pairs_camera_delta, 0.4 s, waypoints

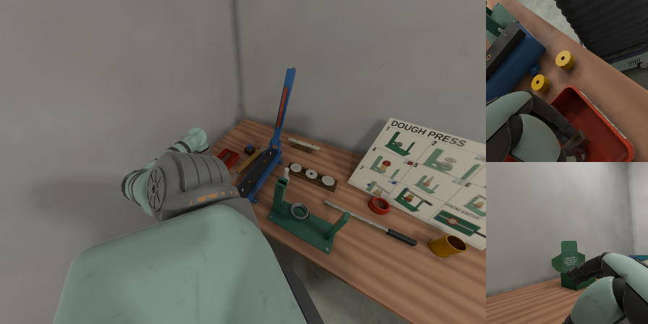R 531 469 137, 41 -30 86, 86 -20 -47, 81, tips 13 -10 103, 18 89 104, 3 90 105. L -159 52 802, -23 50 84, -81 -58 13, 12, tips 11 -26 104, 16 -51 105, 3 -51 106. Base. Head 68 46. Camera 643, -7 -67 -74

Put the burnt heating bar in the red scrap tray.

R: position x=+0 y=-1 z=+1 | L: position x=-1 y=-7 z=-7 grip=+13 thumb thumb_x=+1 thumb_y=+5 thumb_z=+0 index index_x=+1 index_y=-6 index_z=+0 middle middle_x=+0 middle_y=-5 middle_z=+0 | base forward=+0 left=+0 turn_left=+0.0 | head pan=-0.1 tilt=+0.0
